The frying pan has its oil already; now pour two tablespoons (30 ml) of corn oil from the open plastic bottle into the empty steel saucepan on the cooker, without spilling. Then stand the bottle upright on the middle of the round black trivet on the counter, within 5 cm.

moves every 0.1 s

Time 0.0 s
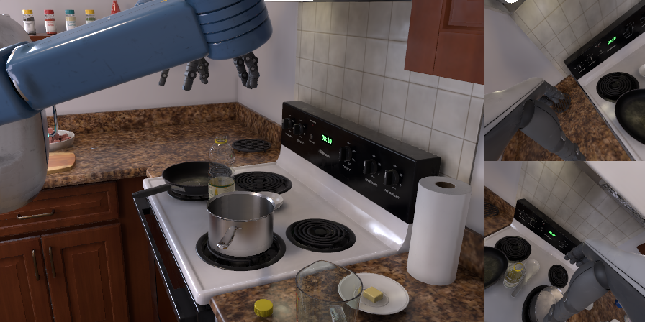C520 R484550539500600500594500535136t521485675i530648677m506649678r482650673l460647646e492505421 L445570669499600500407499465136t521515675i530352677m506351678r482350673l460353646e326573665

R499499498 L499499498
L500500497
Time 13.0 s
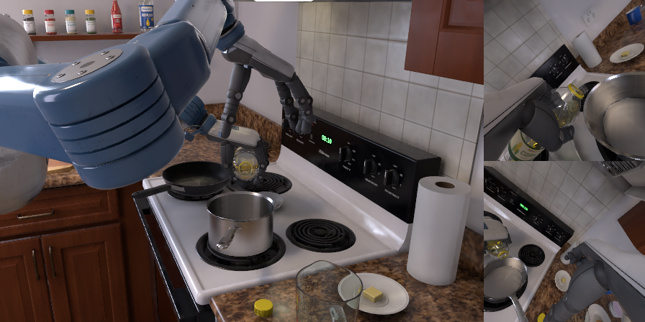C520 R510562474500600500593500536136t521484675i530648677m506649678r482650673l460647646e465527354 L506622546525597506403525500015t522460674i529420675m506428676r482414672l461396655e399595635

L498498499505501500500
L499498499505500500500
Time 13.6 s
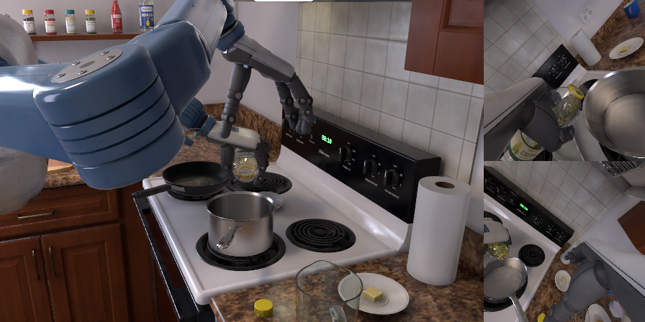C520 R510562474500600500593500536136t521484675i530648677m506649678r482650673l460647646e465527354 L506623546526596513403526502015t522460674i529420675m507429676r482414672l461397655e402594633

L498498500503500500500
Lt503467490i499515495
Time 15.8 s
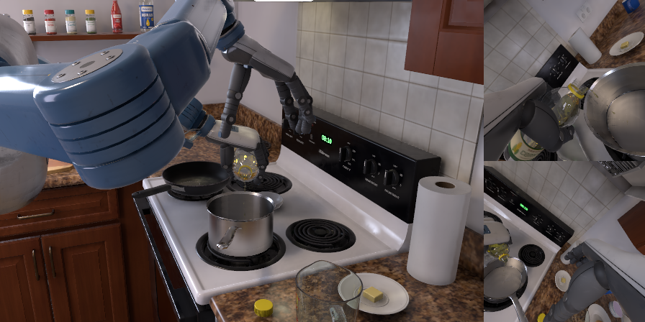C520 R510562474500600500593500536136t521484675i530648677m506649678r482650673l460647646e465527354 L506622547526595519403526504014t522460674i529421675m507429676r482414672l461397655e404593632

L498497500
L498496500502500500500
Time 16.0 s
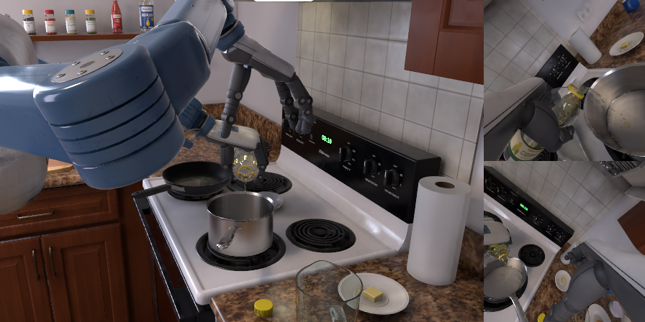C520 R510562474500600500593500536136t521484675i530648677m506649678r482650673l460647646e465527354 L506621546526595519403526504014t522460674i529421675m507429676r482414672l461397655e404593632

Le504495500
hold
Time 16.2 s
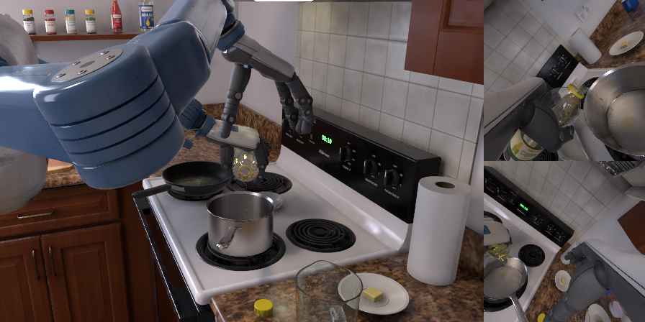C520 R510562474500600500593500536136t521484675i530648677m506649678r482650673l460647646e465527354 L506621546526594520404526504014t522460674i529421675m507429676r482414672l461397655e405592632

hold
hold
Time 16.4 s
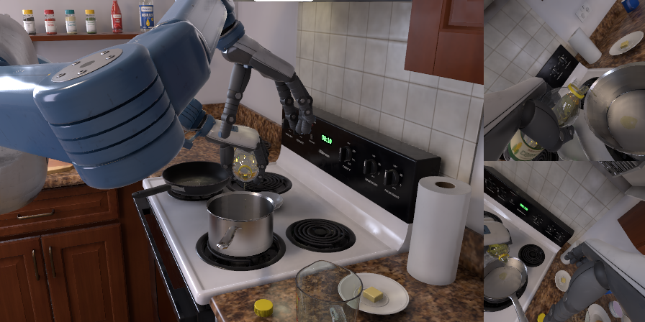C520 R510562474500600500593500536136t521484675i530648677m506649678r482650673l460647646e465527354 L506621546526594520404526504014t522460674i529421675m507429676r482414672l461397655e405592632

hold
hold
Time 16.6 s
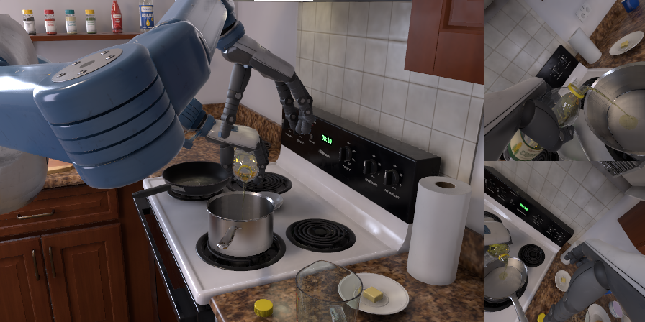C520 R510562474500600500593500536136t521484675i530648677m506649678r482650673l460647646e465527354 L506621547526594520404526504014t522460674i529421675m507429676r482414672l461397655e405592632

hold
hold
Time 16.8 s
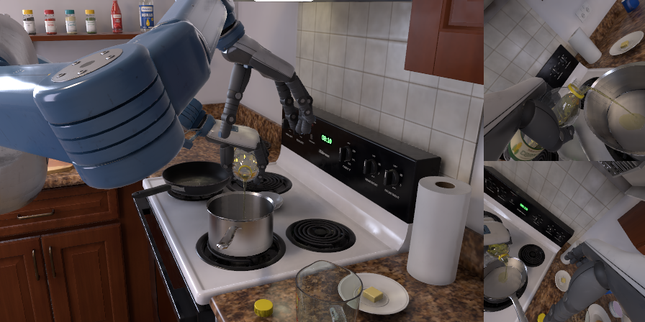C520 R510562474500600500593500536136t521484675i530648677m506649678r482650673l460647646e465527354 L506621547526594520404526504014t522460674i529421675m507429676r482414672l461397655e405592632

hold
hold
